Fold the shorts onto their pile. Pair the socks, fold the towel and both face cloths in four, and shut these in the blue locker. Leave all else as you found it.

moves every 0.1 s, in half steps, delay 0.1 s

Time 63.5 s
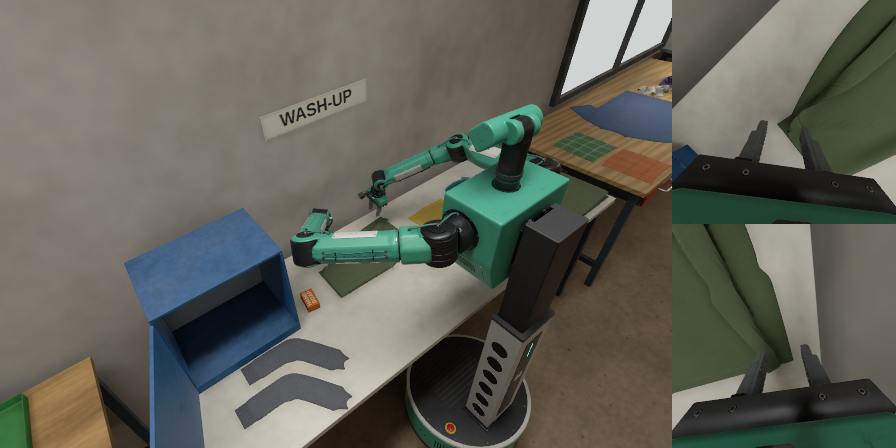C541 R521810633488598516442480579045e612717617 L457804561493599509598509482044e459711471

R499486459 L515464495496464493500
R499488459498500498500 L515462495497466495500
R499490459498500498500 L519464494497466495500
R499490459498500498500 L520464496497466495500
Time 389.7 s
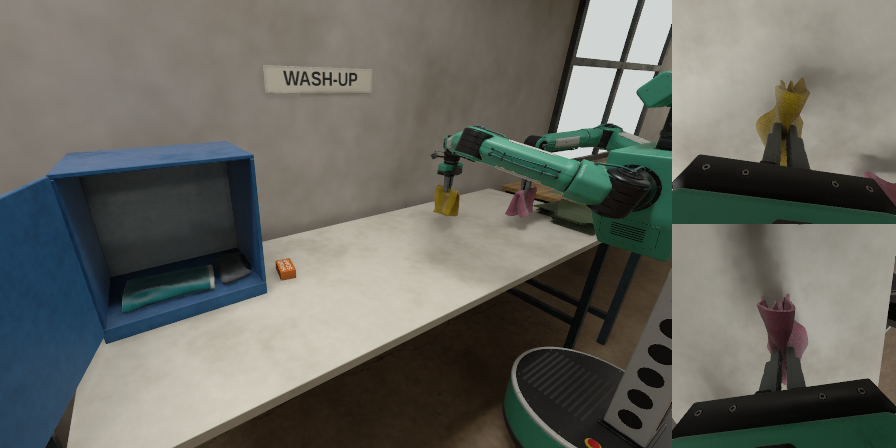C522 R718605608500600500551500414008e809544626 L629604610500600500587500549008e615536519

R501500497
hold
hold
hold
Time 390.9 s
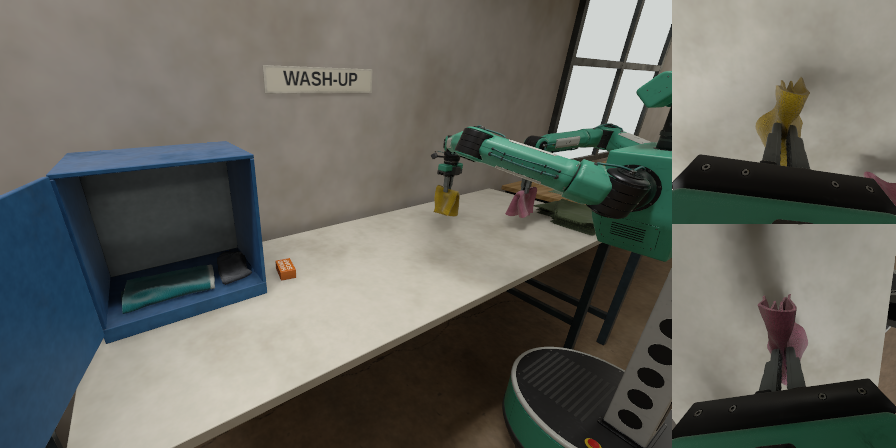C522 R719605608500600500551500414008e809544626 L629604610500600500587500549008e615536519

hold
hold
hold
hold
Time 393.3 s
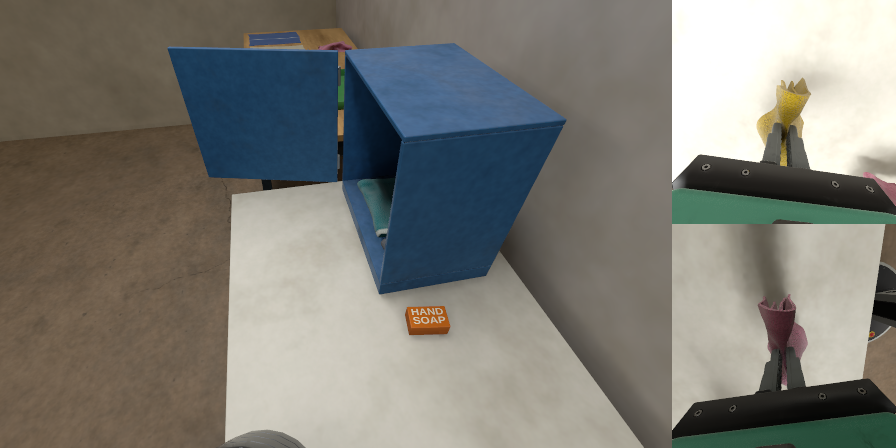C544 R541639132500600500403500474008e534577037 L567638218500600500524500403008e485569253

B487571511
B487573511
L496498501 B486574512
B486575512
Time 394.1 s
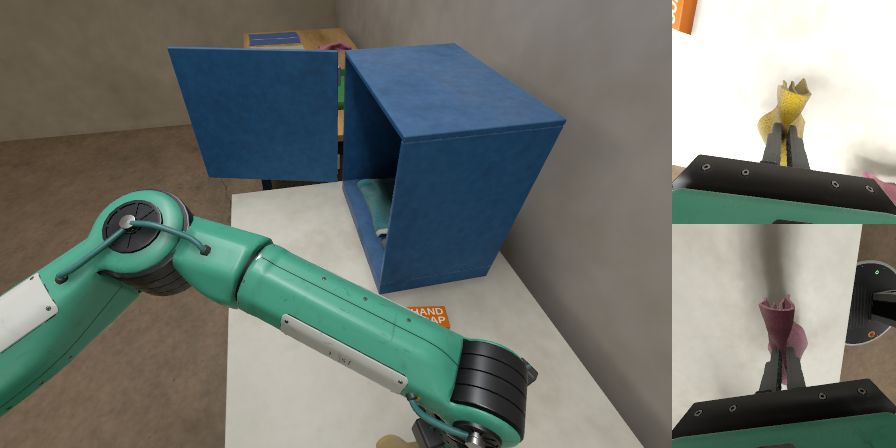C544 R512639197500600500405500468008e512577100 L532638284500600500531500405008e448569312

B485578512
B486577512
B486576512
B486576512
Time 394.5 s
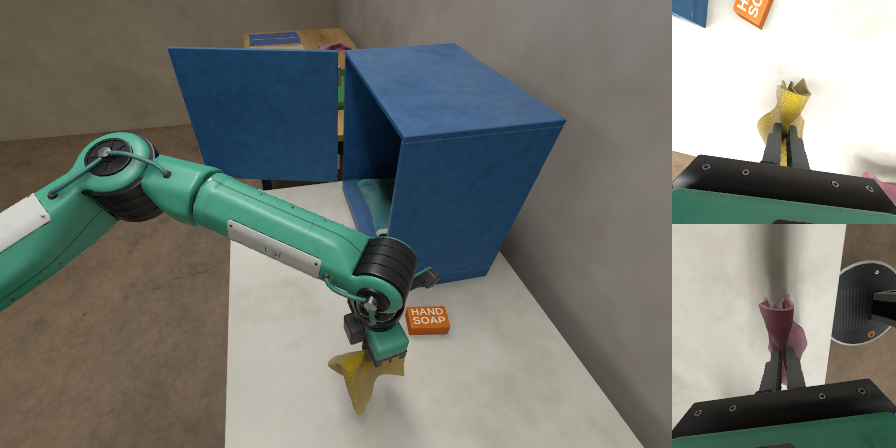C544 R495638230500600500407500464008e498577133 L512638317500600500534500406008e428569343

R499498498 B486575512
B487573512
B487571511
B487568510
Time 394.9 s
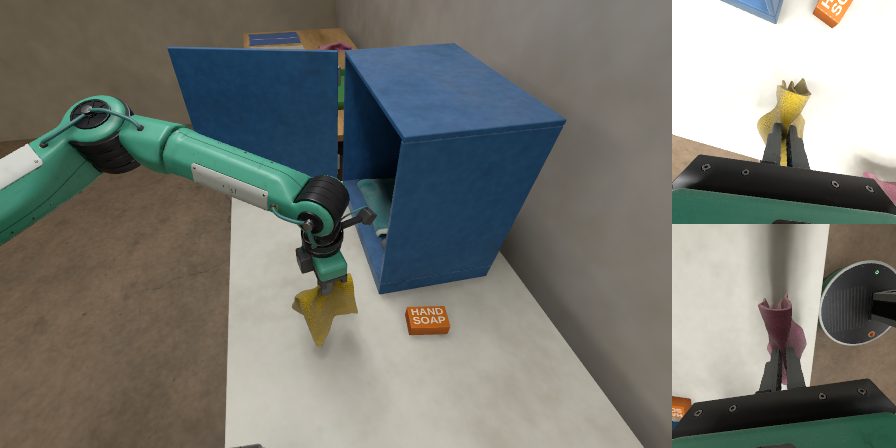C544 R477638261500600500408500461007e484577165 L492638349500600500537500407008e406569372

B488566510
B488564510
B489561510
B490557509
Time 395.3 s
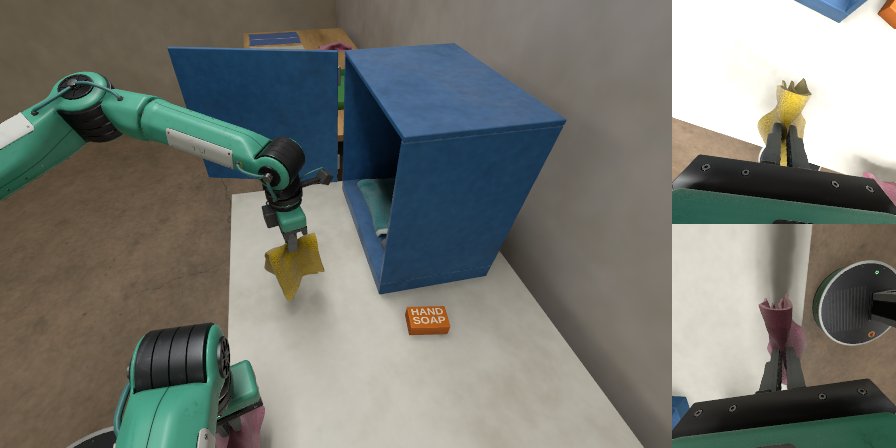C544 R461638288500600500409500459007e471577192 L473638376500600500540500408008e386569397

B490554509
B491551508
B491547507
B492543507
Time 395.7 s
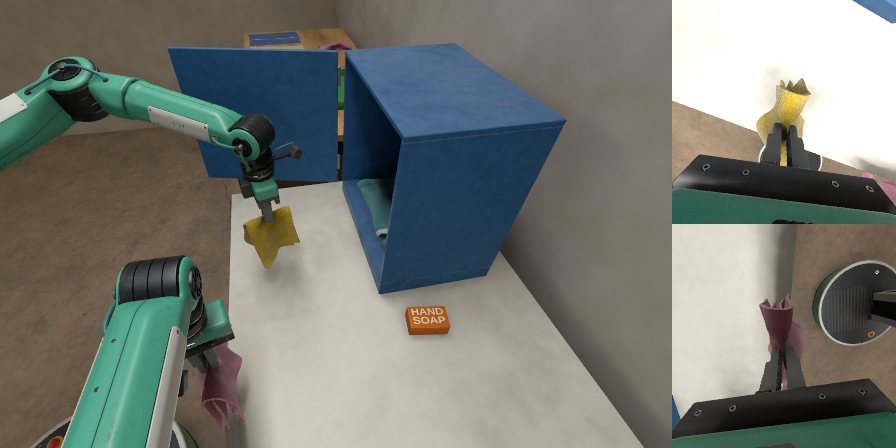C544 R448638309500600500410500456007e459577215 L457638398500600500542500409008e370569417

B493539506
B494534506
B495530505
B496525504
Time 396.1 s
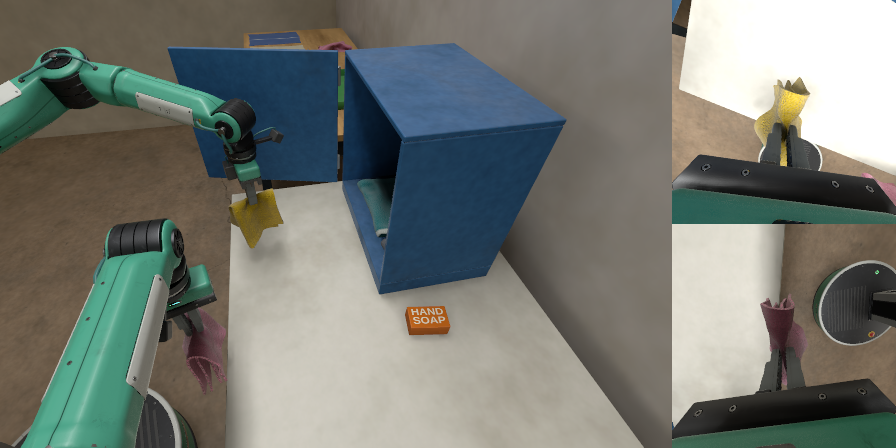C544 R438638324500600500411500455007e450577231 L446638413500600500544500410008e357569432

B497521503
B497516502
B498512502
B498507501
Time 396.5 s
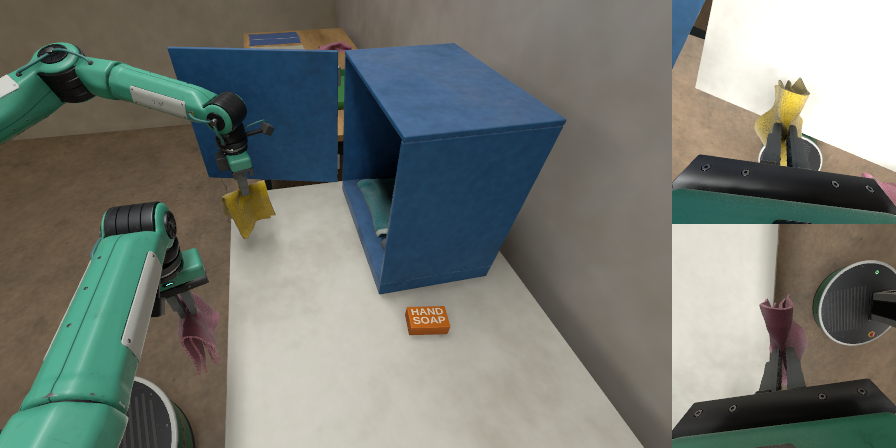C544 R432638332500600500411500454007e445577240 L440638421500600500545500410008e350569440

hold
hold
hold
hold
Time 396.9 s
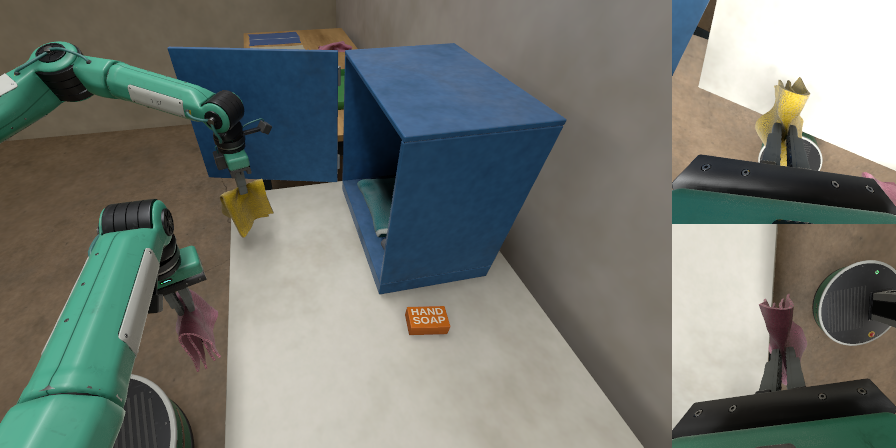C544 R432638333500600500411500454007e444577241 L439638422500600500545500411008e349569441

hold
hold
hold
hold
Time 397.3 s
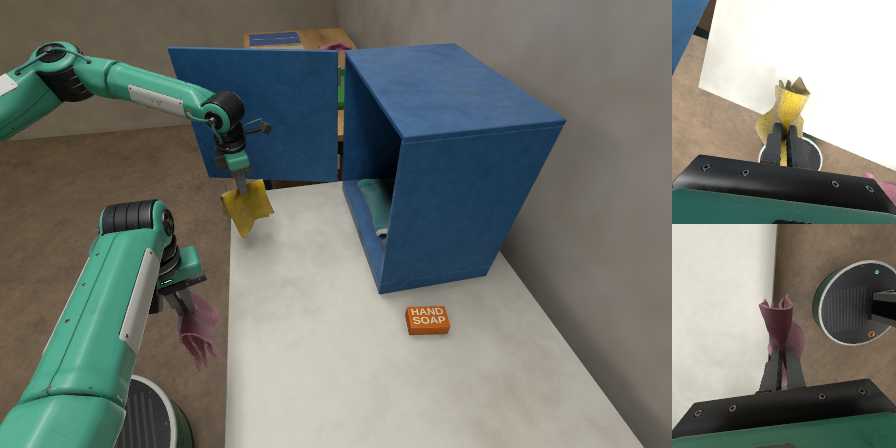C544 R432638333500600500411500454007e444577241 L439638422500600500545500411008e349569441

hold
hold
R521494511502500493500 L511496504502512493500
R544490525505502486500 L526494511505524486500
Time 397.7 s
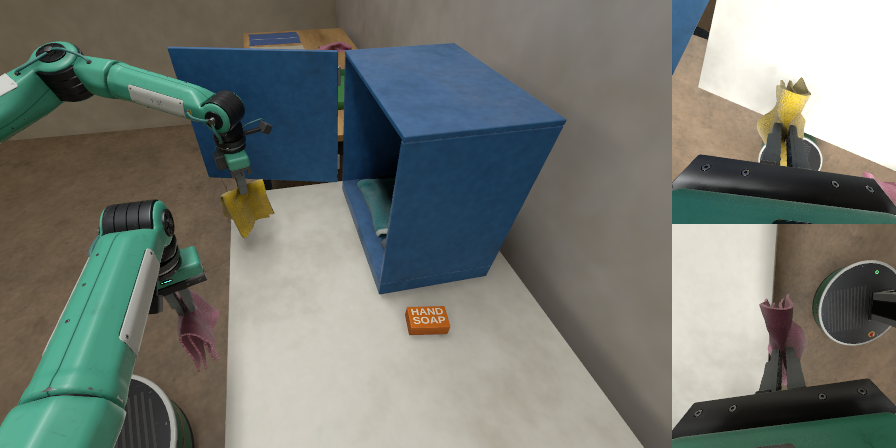C544 R432638333500600500411500454007e444577241 L439638422500600501544500410008e349569441

R554490532505502481500 L534494515507530482500
R554490532505502481500 L534494515508532481500
R554488532505502481500 L532492513509534483500
R554488534507504482500 L533490510509532483500
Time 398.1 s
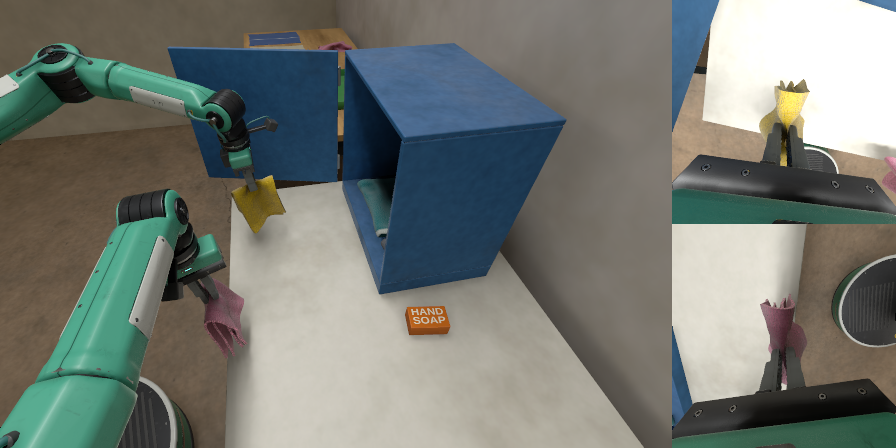C544 R443637339512599503411513456007e444576245 L446637425513599504524501403008e349570441

R552490536508502481500 L534492512512532483500
R552490536507502480500 L534492515512532483500
R551488537507502480500e500492530 L532492513514532485500
R549488538508504481500e500492533 L532490513515530484500
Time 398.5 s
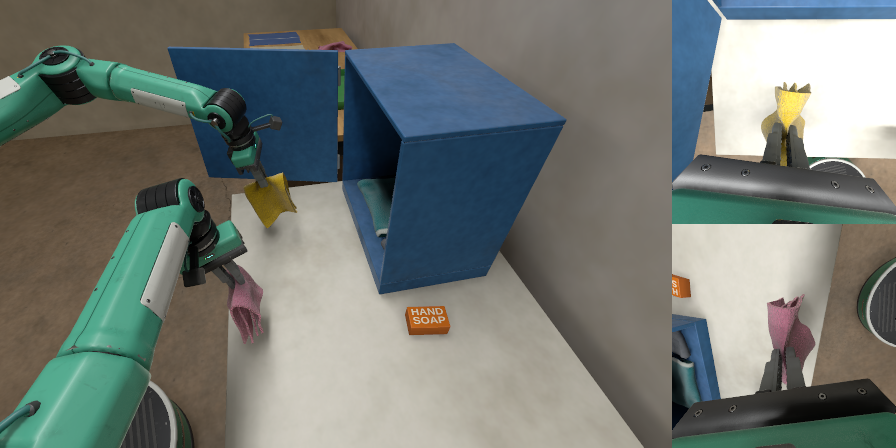C544 R455635347525596507413526458007e445575249 L454636428525596508502507400008e349571442

R549488538507504482500e500494533 L532490513515530484500
R547490539507502482500 L532492513516530485500
R546488541507502480500 L532492513516530485500
R546490541507504480500 L533492510519530485500
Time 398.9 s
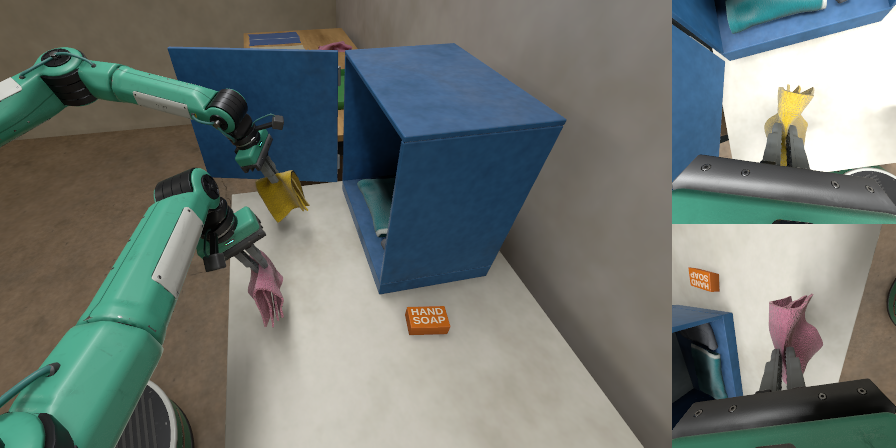C544 R465633355537592511416538461007e444574256 L461634431537592512482519404008e349572442

R545490543508504481500 L531490511519530485500
R544490545508502481500 L531490511520530487500
R543490543508502481500 L532490513522528486500
R541490544508502481500 L532490513522526486500
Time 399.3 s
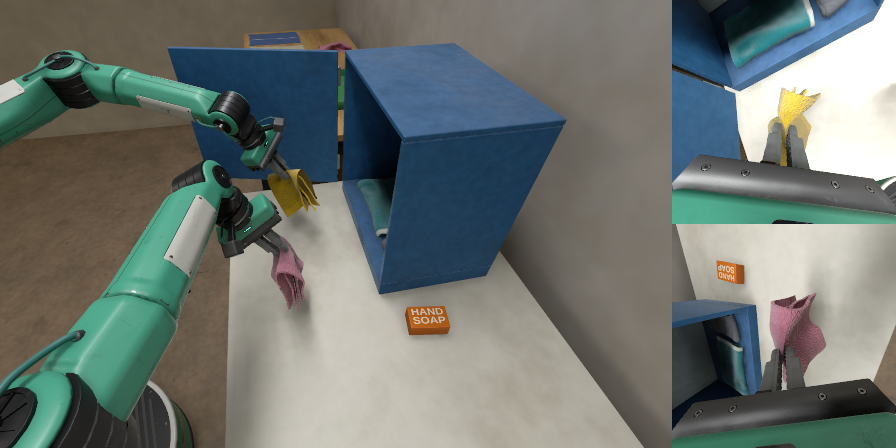C544 R475631364549586514421551465007e444574263 L468633433549586515465535413008e350573442

R539490545508502481500e495502546 L532490513522526486500
R539490548508502481500e493502548 L532488513525526486500
R537490549508504481500e493508550 L531490511525526486500
R535492549508504481500e493514550 L530490513526524488500
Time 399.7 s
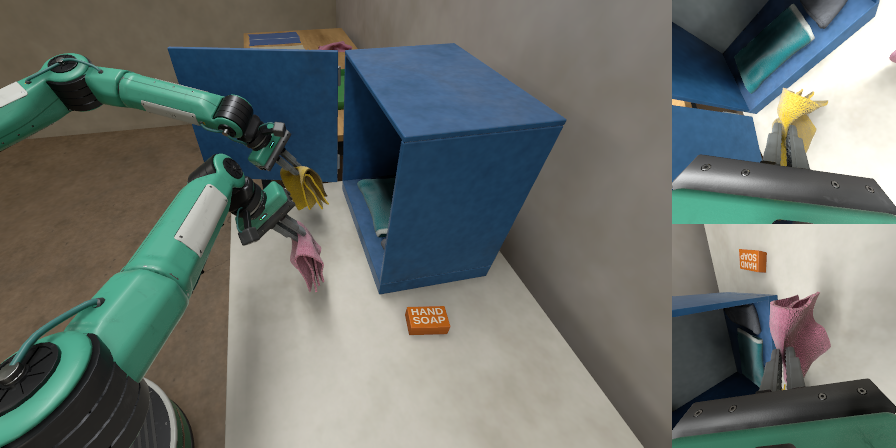C544 R484630374560578518427562470007e443574271 L475631436560578518454552428007e351575441

R533492550508502481500e492512552 L530490513526524488500
R533490550508502481500e489510551 L531488511528524487500
R532490551508502481500 L531488511528522487500
R528492554508502481500 L531488511529522488500
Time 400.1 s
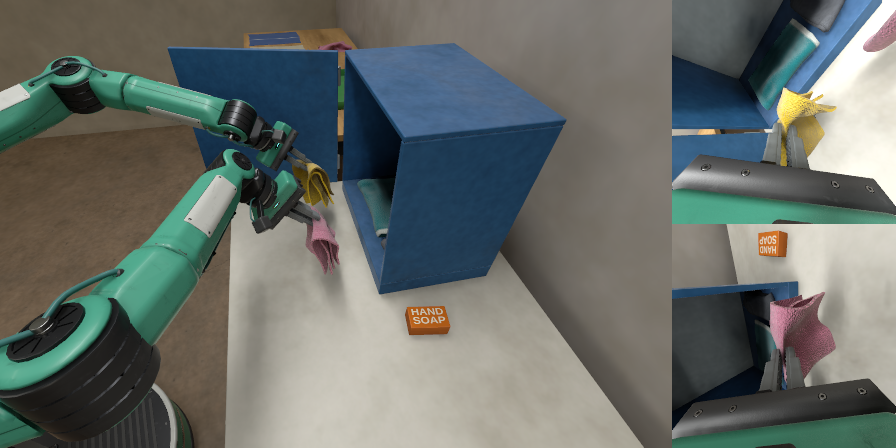C544 R491629385569569520435572475007e441576281 L482630439569569520449567447007e352576440

R527492555508502481500 L531488511529520488500
R526492553508502481500 L531488511530520487500
R524492555509502483500 L531488511532518489500
R520494550509500483500e484540555 L529488508530518490500
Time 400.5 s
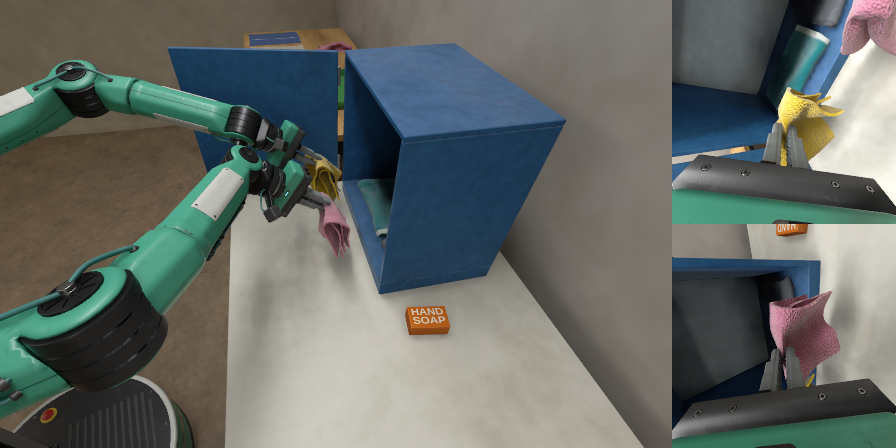C544 R497628396578559522444581479007e438579292 L489628442578558523448580470007e354578438

R511496532506500488500e489538536 L518492504520512493500
hold
R499494498
hold
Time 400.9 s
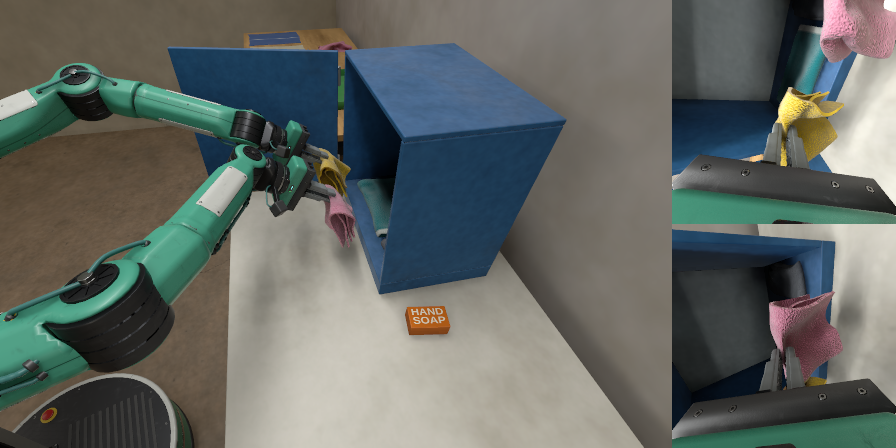C544 R500628402581554524449584482007e436584299 L492627444581553524450585483007e356579437

R498496497502500499500
hold
hold
hold
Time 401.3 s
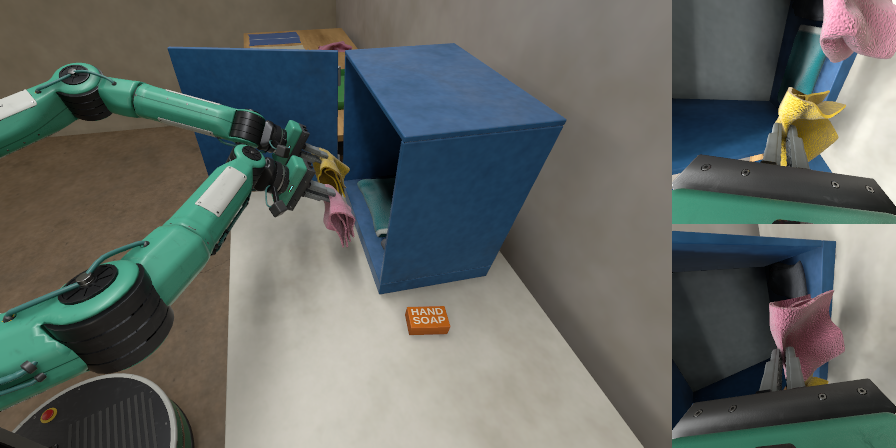C544 R500627402581553524450585482007e436584299 L492627444581553524450585482007e356579437

hold
hold
hold
hold
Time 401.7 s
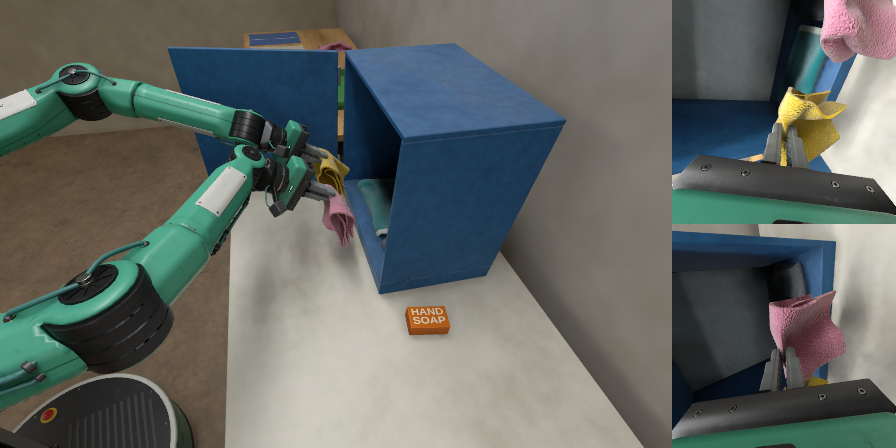C544 R500627402581553524450585482007e436584299 L492627444581553524450585482007e356579437

hold
hold
hold
hold
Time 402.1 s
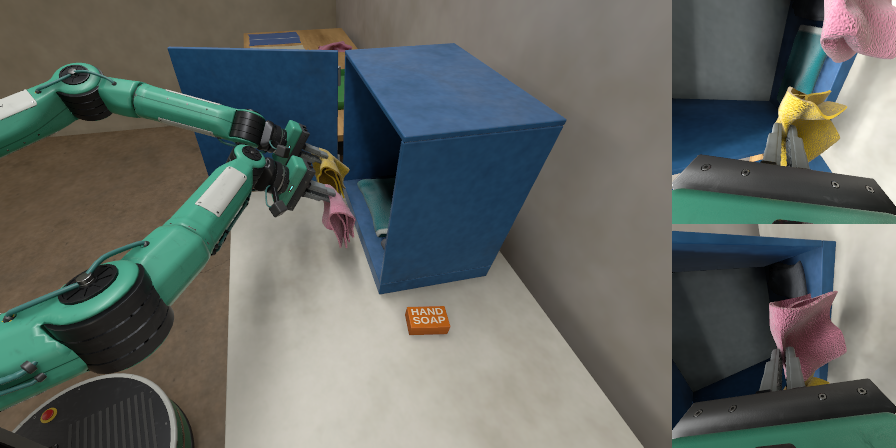C544 R500627402581553524450585482007e436584299 L492627444581553524450585482007e356579437

hold
hold
hold
hold
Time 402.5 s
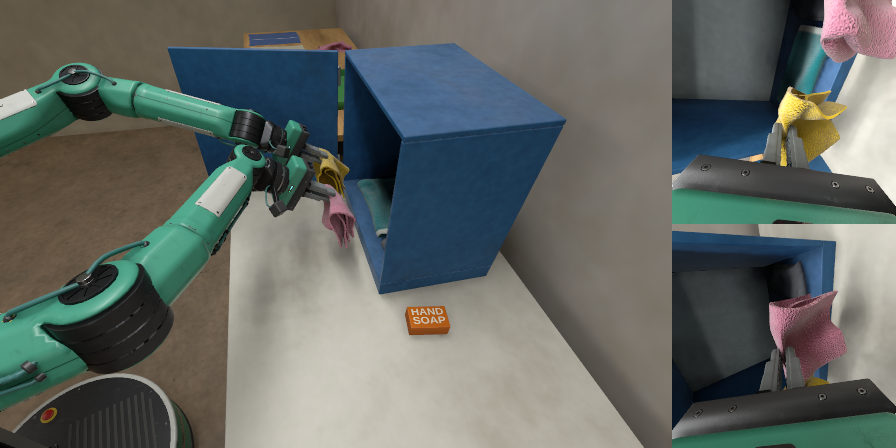C544 R500627402581553524450585482007e436584299 L492627444581553524450585482007e356579437

hold
hold
hold
B505499500
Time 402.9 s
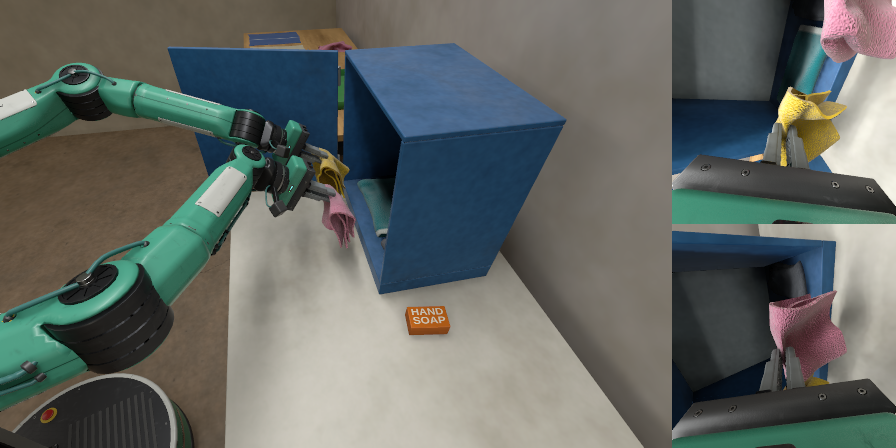C544 R500627402581553524450585482007e436584299 L492627444581553524450585482007e356579437

B513498500
B523497500
B530495500
B538494500
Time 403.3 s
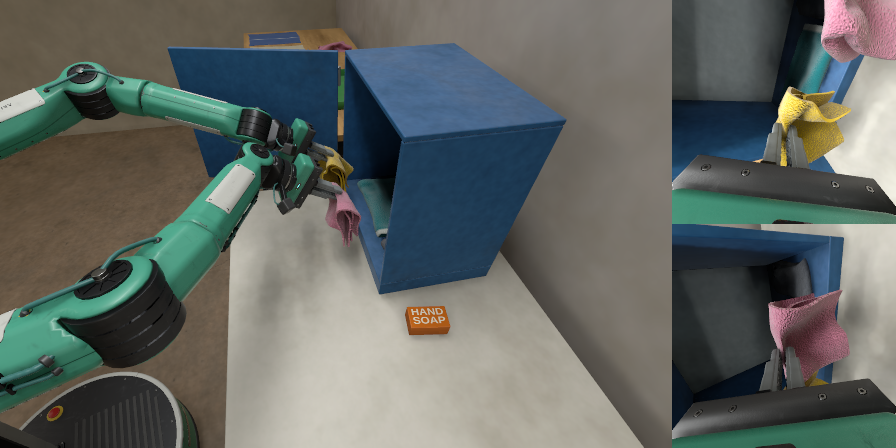C544 R505627404581553524450585482007e440584301 L498627446581553524450585482007e361579438

B543493500
B548493499
B550492499
B551492500
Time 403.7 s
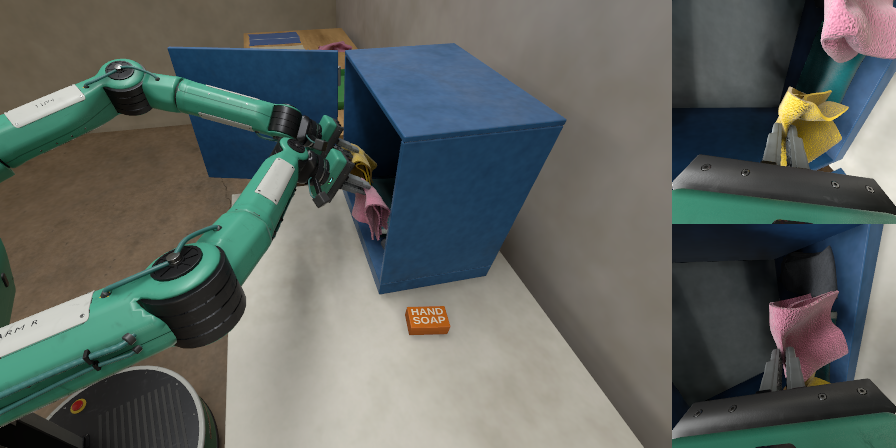C544 R523627410581553524450585482007e457584306 L516627451581553524450585482007e377579444

B550492500
B548493500
B544494499
B539494500
